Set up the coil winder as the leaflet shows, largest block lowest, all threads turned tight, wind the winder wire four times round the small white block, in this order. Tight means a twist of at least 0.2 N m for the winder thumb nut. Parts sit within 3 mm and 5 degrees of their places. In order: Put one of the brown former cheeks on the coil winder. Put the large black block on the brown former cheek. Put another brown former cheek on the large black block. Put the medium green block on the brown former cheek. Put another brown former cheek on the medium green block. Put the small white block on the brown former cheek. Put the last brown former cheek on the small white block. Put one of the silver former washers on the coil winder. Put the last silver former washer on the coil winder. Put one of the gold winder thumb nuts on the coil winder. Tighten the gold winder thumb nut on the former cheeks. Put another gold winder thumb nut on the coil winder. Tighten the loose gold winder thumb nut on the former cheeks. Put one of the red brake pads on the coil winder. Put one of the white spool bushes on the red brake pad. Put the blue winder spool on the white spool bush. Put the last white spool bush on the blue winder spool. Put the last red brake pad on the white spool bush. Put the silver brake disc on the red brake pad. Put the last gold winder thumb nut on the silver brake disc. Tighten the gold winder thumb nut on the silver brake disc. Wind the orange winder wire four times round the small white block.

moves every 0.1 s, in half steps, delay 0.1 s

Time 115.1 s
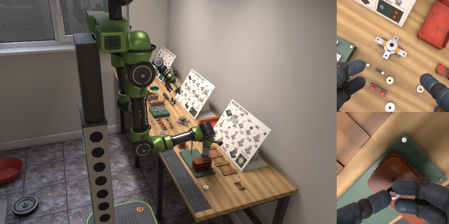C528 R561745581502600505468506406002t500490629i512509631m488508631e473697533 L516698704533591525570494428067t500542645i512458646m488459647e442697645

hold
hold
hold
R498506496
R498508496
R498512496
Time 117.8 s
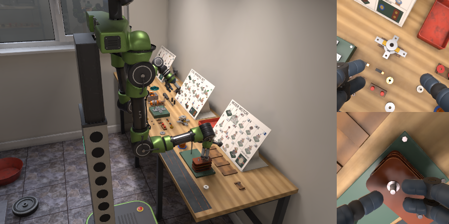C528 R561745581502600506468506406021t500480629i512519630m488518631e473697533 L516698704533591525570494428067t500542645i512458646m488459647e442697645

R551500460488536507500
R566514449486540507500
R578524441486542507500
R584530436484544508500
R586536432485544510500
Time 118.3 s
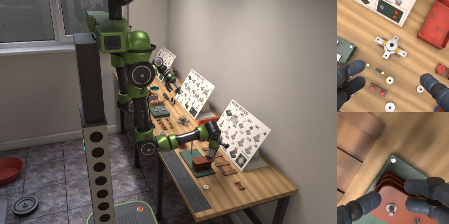C528 R571744573498600498447497415025t500479629i512520630m488520631e481697535 L516698704533591525570494428067t500542645i512458646m488459647e442697645

R588538431485544510500
R588542431488544511500
R588542431488544511500
R586544432490544512500
R584546436490542512500
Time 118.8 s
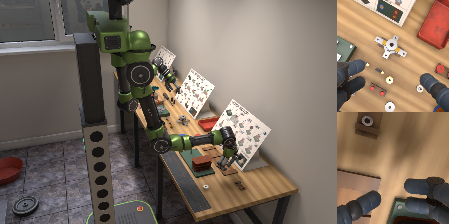C528 R589752560488599491424485436025t500479629i512521630m488521631e498694537 L516698704533591525570494428067t500542645i512458646m488459647e442697645

R574546443490540512500
R563542451492536511500
R543534466493530508500
R526526477496522505500
R511516487497514504500
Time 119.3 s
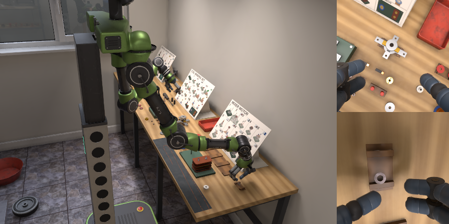C528 R603760549476597490412474460025t500479629i512521630m488521631e517686537 L516698704533591525570494428067t500542645i512458646m488459647e442697645

hold
R501504497500502500500
hold
hold
hold
hold
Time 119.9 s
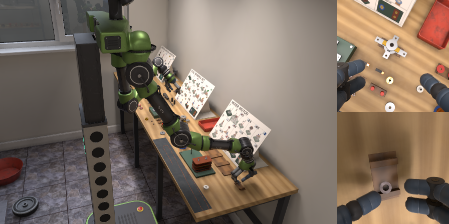C528 R604762548474596490410473466025t500479629i512521630m488521631e520685537 L516698704533591525570494428067t500542645i512458646m488459647e442697645

R499516498
R499528498
R499532498
R498528496
R493518495
R485512492
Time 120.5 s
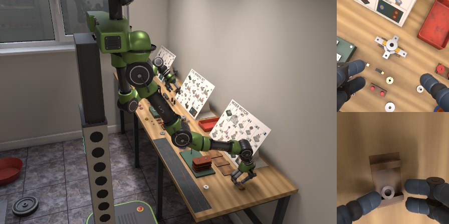C528 R604766548474596490410473466025t500479629i512521630m488521631e521684537 L516698704533591525570494428067t500542645i512458646m488459647e442697645

R481506490
R478504489
R478504489t500499501
R478504489
R478504489
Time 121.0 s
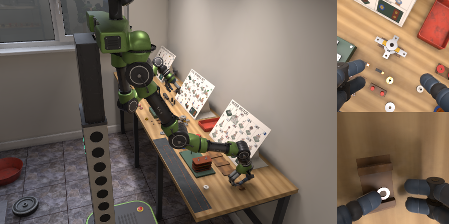C528 R601767547475596490410473466025t500479629i512521630m488521631e517686536 L516698704533591525570494428067t500542645i512458646m488459647e442697645

R478504489
R478506489
R478506489
R478506489
R479506491
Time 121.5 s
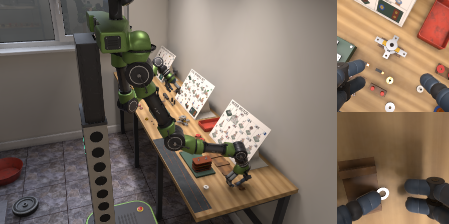C528 R597767545475596490410473466025t500479629i512521630m488521631e512689536 L516698704533591525570494428067t500542645i512458646m488459647e442697645

R479506491
R482504491t500499501
R485498492
R490490494
R496476497
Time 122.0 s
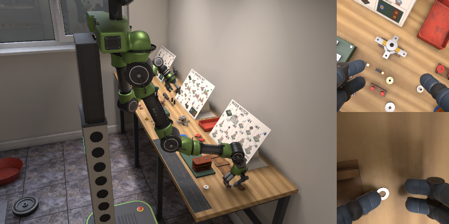C528 R593767544475596490410473466025t500478630i512521630m488521631e508691535 L516698704533591525570494428067t500542645i512458646m488459647e442697645

R502468499
R504472500t500501499
hold
hold
hold
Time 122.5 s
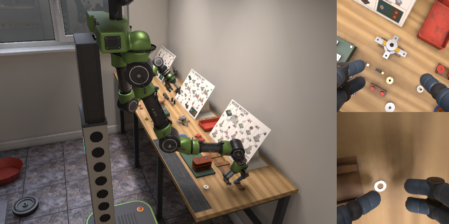C528 R593762544475596490410473466025t500478629i512521630m488521631e507691535 L516698704533591525570494428067t500542645i512458646m488459647e442697645

hold
R501504497503502494500t500504500i500496500m500496500
R501504497506502486500t500505500i500495500m500495500
R502506499509504475500m500495500
R503506501510506468500t500501500i500499500m500499500
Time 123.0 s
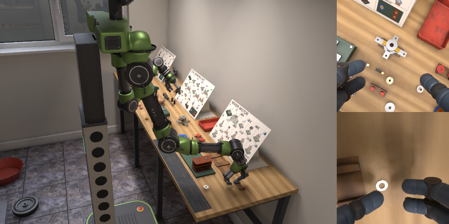C528 R593762544479597492409477466018t500482629i512517630m488517631e506692535 L516698704533591525570494428067t500542645i512458646m488459647e442697645

R503506501513508464500t500504498i500497499m500497499
R504506503513508464500t500502500i500498500m500498500
R503506501511506469500t500503499i500498499m500497499
R502506499509504477500t500505497i500496498m500495498
R501504497504502486500t500501500i500499500m500499500
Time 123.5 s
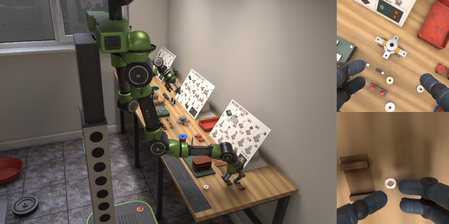C528 R594763545501600500405501470011t500486628i512514630m488514630e494695533 L516698704533591525570494428067t500542645i512458646m488459647e442697645

Rt500498502i500500501m500501501
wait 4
R499504498
hold
hold
R498518496
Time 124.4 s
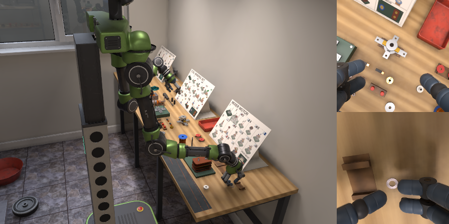C528 R595763545505600501405505470012t500485630i512514630m488514630e491696533 L516698704533591525570494428067t500542645i512458646m488459647e442697645

R498532496
R498538496
R501534497
hold
R499514498
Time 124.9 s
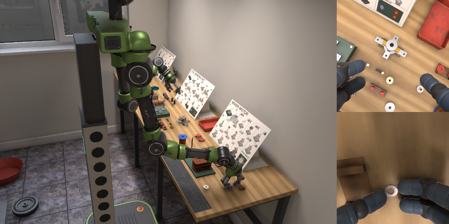C528 R595768545505600501405505470012t500485630i512514630m488514630e491696533 L516698704533591525570494428067t500542645i512458646m488459647e442697645

hold
R498506496t500504500i500496500m500496500
Rt500505500m500495500
Ri500495500
Rt500504500i500495500m500495500
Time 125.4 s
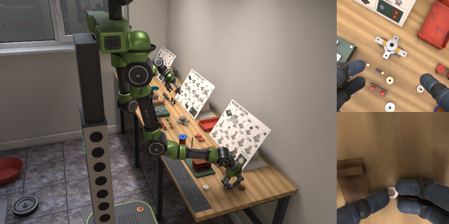C528 R595769545506600501405506470005t500489629i512511630m488511630e492696533 L516698704533591525570494428067t500542645i512458646m488459647e442697645

Rt500504500i500495500m500495500
Rt500499500i500500501m500500501
Rt500502499i500499499m500499499
hold
Rt500502499
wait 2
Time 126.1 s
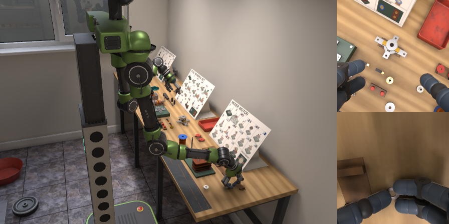C528 R595769545506600501405506470002t500490629i512509631m488509630e492696533 L516698704533591525570494428067t500542645i512458646m488459647e442697645

R496488497500498500500
R492470502500494500500
R473450517502484499500
R448440534502472499500
R422438550500464500500
R407440560500460500500
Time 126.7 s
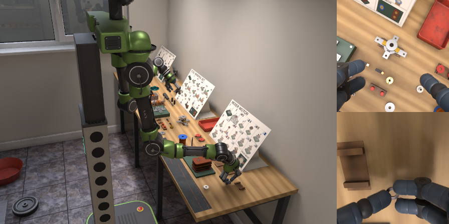C528 R590761548506600502408506461002t500490629i512509631m488509630e487696533 L516698704533591525570494428067t500542645i512458646m488459647e442697645

R401444565501460502500
R398448567501460502500
R397450570501460502500
R395452571501460502500
R393456572501460502500
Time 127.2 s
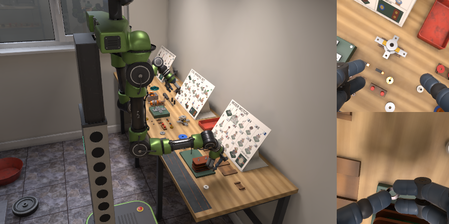C528 R570749563505600503422506437002t500490629i512509631m488509630e471697532 L516698704533591525570494428067t500542645i512458646m488459647e442697645

R396462568501458502500
R409474559501460502500
R430488543501464502500
R456508528503476501500
R477522512503486501500
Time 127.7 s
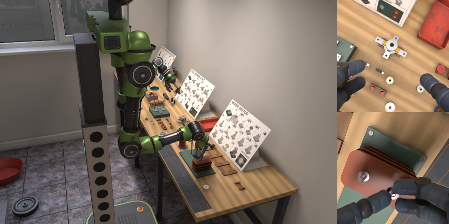C528 R552743575504600504442505419002t500490629i512509631m488509630e459696528 L516698704533591525570494428067t500542645i512458646m488459647e442697645

R492522502
hold
hold
hold
hold
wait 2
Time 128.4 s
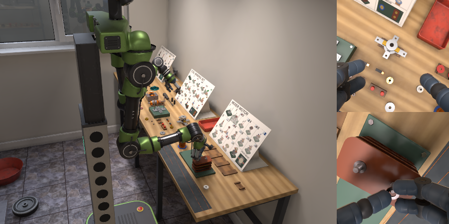C528 R550746577504600505445506417002t500490629i512509631m488509630e458696528 L516698704533591525570494428067t500542645i512458646m488459647e442697645

hold
R500502496
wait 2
R500504496
R500506496
R499510494
R500512496
R498512496
hold
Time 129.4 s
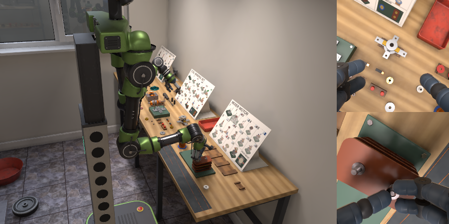C528 R550747576504600505445506417002t500490629i512509631m488509630e458696528 L516698704533591525570494428067t500542645i512458646m488459647e442697645

hold
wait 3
Rt500501500
Rt500501500i500499500m500500501
Rt500498500i500502500m500502500
Rt500497500i500503500m500504500
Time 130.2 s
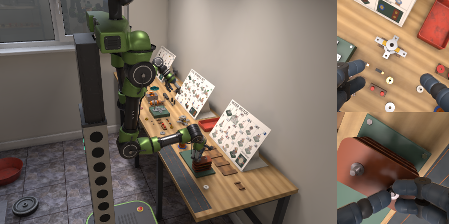C528 R550747576504600505445506417002t500490629i512509630m488509630e458696528 L516698704533591525570494428067t500542645i512458646m488459647e442697645

Rt500495500i500505500m500505500
R500502496t500495500i500506500m500506500
hold
hold
Rt500499500
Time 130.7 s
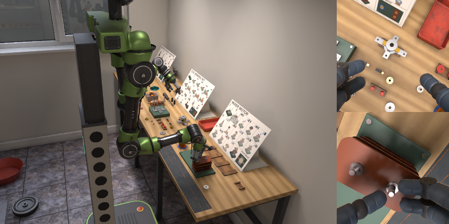C528 R550747576503600505445506417014t500484629i512514631m488515631e458696528 L516698704533591525570494428067t500542645i512458646m488459647e442697645

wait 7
R500482496500498500500 L491504500498494501500t500491500i500508500m500508500
R503462492499496498500 L478510505494488505500t500488500i500512500m500512500
R513436477495490491500 L456532514490480512500t500488500i500512500m500512500
R524420460491482487500 L433554524488476515500t500499500i500501500m500501500
R536408443488478481500 L418576529486474516500t500495499i500504499m500504499
